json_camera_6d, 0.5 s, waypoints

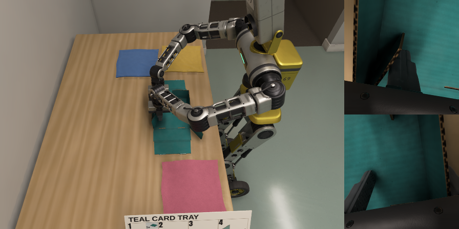R -70 -53 1451, 4 80 60, -100 6 -1, 81. L -64 20 1383, 1 62 79, 100 -4 2, 0. Base. Camera 1128, 0 -61 -79
{"right": {"position": [-0.070, -0.053, 1.451], "rotation": [0.045, 0.602, -0.797, -0.998, 0.060, -0.011], "gripper": 0.081}, "left": {"position": [-0.064, 0.020, 1.383], "rotation": [-0.043, -0.786, 0.617, 0.999, -0.040, 0.018], "gripper": 0.000}, "base": [0.000, 0.000, 0.000]}

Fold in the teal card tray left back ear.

{"right": {"position": [-0.070, -0.046, 1.459], "rotation": [0.048, 0.603, -0.796, -0.999, 0.042, -0.028], "gripper": 0.080}, "left": {"position": [-0.056, 0.027, 1.378], "rotation": [-0.042, -0.786, 0.616, 0.999, -0.038, 0.020], "gripper": 0.000}, "base": [0.000, 0.000, 0.000]}
